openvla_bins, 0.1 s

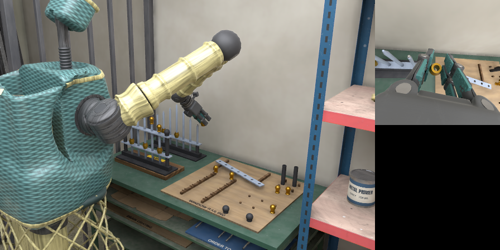R 86 -30 2084, 56 53 64, 62 26 -74, 27. Base. Camera 915, 0 -94 -33

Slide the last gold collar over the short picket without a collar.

117 119 142 128 120 126 1 128 128 128
